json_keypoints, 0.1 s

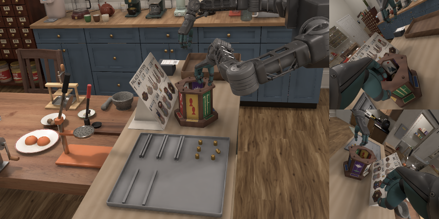R 575 -410 296, 0 0 -100, 50 87 0, 28, tips 15 26 124, 24 68 125, 6 69 125, -10 41 66. L 471 -50 234, 0 1 -100, -78 63 1, 36, tips 15 -21 124, 23 -72 125, 7 -72 125, -10 -40 65. Base. Camera 434 1578 988, 13 -87 -48, -99 -11 -7
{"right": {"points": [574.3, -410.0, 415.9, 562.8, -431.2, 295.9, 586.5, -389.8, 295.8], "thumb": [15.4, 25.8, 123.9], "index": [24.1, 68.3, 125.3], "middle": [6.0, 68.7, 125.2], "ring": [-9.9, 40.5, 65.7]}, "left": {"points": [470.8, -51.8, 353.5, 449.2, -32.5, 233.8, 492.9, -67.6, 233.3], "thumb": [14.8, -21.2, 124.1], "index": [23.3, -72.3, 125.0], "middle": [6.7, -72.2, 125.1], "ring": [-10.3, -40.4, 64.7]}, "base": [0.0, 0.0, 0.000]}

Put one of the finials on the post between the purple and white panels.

{"right": {"points": [574.0, -409.9, 415.5, 562.6, -430.7, 295.6, 586.0, -389.8, 295.5], "thumb": [15.4, 25.4, 124.0], "index": [24.1, 68.3, 125.2], "middle": [6.1, 68.2, 124.5], "ring": [-9.9, 40.2, 65.4]}, "left": {"points": [475.3, -7.1, 355.1, 456.1, 10.1, 235.4, 494.8, -20.4, 234.9], "thumb": [15.2, -26.7, 123.6], "index": [23.3, -70.4, 125.0], "middle": [6.7, -69.8, 125.0], "ring": [-10.4, -40.2, 66.1]}, "base": [0.0, 0.1, 0.000]}
